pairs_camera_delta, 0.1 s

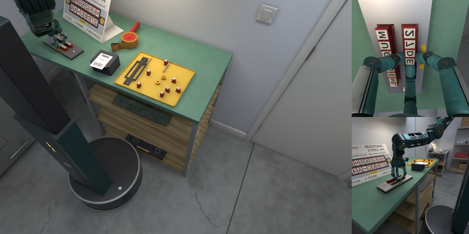R -714 -448 1348, -9 53 84, -91 30 -28, 14, tips 0 -18 153, 15 9 152, -9 5 150. Base. Camera 1836, 5 -56 -82

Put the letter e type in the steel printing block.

position x=+0 y=+0 z=+0 grip=-14 thumb thumb_x=+0 thumb_y=+2 thumb_z=-1 index index_x=-4 index_y=-2 index_z=-2 middle middle_x=+1 middle_y=+0 middle_z=+0 | base forward=+0 left=+0 turn_left=+0.0
